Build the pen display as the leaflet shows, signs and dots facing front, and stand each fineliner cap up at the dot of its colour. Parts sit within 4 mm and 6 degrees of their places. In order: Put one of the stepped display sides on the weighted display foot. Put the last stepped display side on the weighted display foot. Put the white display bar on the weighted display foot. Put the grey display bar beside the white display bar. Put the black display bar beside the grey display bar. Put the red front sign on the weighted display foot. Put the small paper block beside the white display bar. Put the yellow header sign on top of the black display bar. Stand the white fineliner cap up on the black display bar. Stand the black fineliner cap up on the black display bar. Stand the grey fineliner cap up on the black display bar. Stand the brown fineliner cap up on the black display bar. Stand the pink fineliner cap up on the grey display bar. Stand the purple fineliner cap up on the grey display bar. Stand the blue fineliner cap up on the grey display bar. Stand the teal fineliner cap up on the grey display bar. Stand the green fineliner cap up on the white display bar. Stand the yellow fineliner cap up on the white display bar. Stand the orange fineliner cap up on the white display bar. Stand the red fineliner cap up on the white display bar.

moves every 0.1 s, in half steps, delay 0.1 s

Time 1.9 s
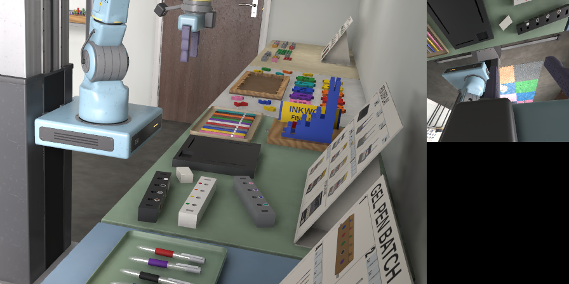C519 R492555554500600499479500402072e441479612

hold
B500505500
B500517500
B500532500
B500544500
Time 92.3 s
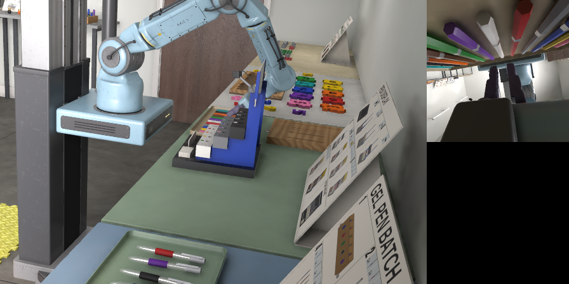C519 R523618665429569515479500402015e513522633

hold
hold
R500512500
R500524500
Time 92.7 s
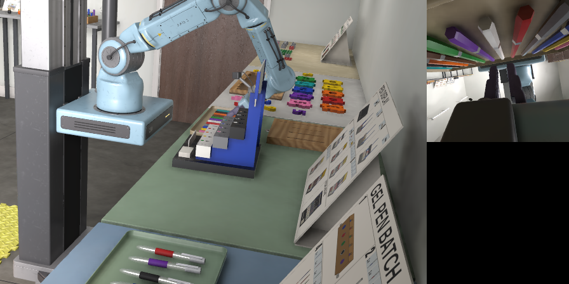C519 R523619665429569515479500402015e513522633

R500528500
R500526500501500498497
R499516497
hold
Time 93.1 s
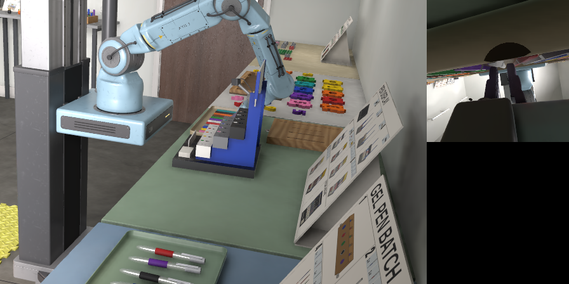C519 R523625665430569515479501402012e515525632

R499500497
R501500498499500502488
hold
R500500500500500500500
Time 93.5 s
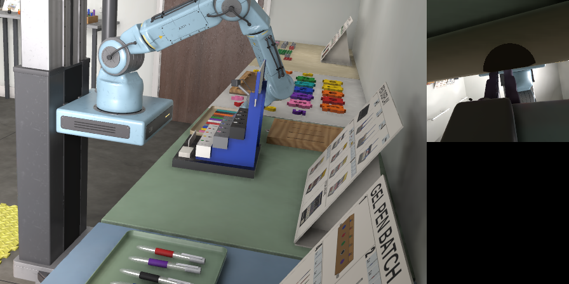C519 R523625665429569515479500402010e515526632

hold
hold
R500488500
R500476500
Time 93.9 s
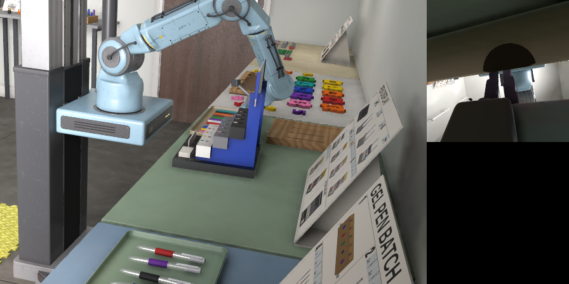C519 R523624665429569515479500402008e515525632

R500472500e487482496
R500474500
R500484500
R499494502
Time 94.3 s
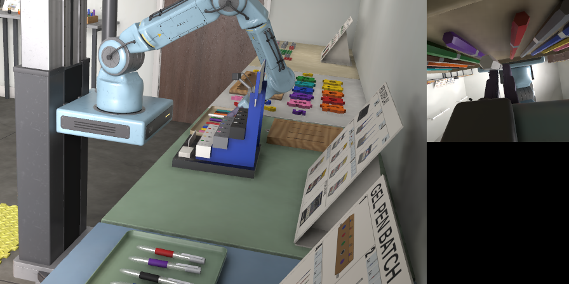C519 R523619665429569515479500402008e513522632

hold
hold
R500480500
R500454496501500498500
R498424486504500493500
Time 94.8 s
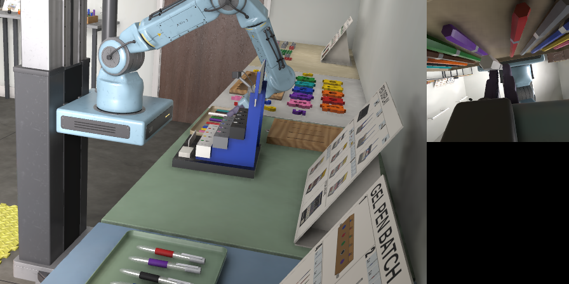C519 R523615665429569515479500402008e510518632

R495402473506498487500
R492394458510496480500
R490404444515496474500
R487416427517494466500e389430477
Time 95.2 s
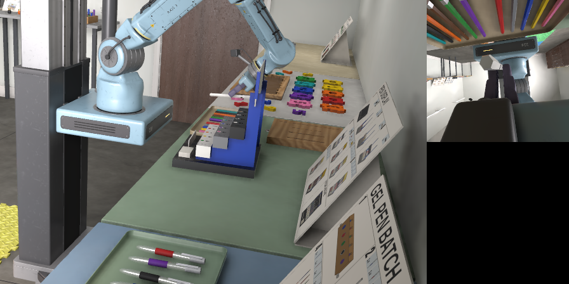C519 R522597659436575517481507402008e497505631

R484428414518492460500
R483442403519490453500
R484454396517488448500
R486464393513486446500
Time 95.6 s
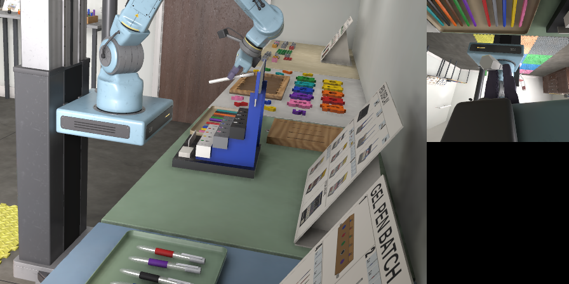C519 R519580638464589527494527404008e466488627

R488472394511486445500
R490482388509486442500
R489486386507486441500e426500466
R494492381503484439500e427512449
